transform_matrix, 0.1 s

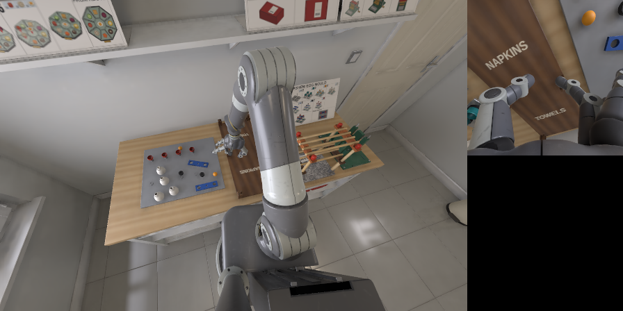R 532 103 126, 0 0 -100, 36 93 0, 39, tips 0 -33 176, 30 125 157, 0 30 178, -30 124 157. Base. Head -5 57. Camera 10 150 923, 54 -4 -84, -8 -100 0
matrix: -0.932 0.361 0.001 0.532 0.361 0.932 -0.001 0.103 -0.001 0.000 -1.000 0.126; gripper: 0.039; thumb: 0.000 -0.033 0.176; index: 0.030 0.125 0.157; middle: 0.000 0.030 0.178; ring: -0.030 0.124 0.157
base: 0.000 0.000 0.000
head: -0.081 0.997

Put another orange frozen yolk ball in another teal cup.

matrix: -0.965 0.262 0.001 0.505 0.262 0.965 -0.001 0.150 -0.001 0.000 -1.000 0.129; gripper: 0.040; thumb: 0.000 -0.032 0.176; index: 0.030 0.124 0.157; ring: -0.030 0.125 0.157
head: -0.080 0.997
